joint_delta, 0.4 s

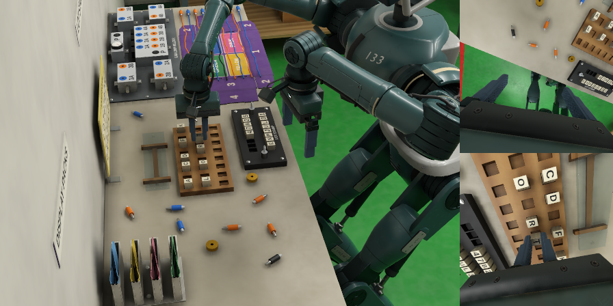R joints 109 28 -118 90 -73 71 -24, 499 -133 46, 0 -1 -100, 98 -18 1, 19. L joints 129 49 -101 115 -59 97 -115, 361 188 239, 0 0 -100, 0 -100 0, 110. Torso joints 289. Base. Camera 830 1209 1083, -23 -75 -62, -95 31 -2

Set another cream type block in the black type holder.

R574525518619528526583481 L499500500501499499500500 B500500500
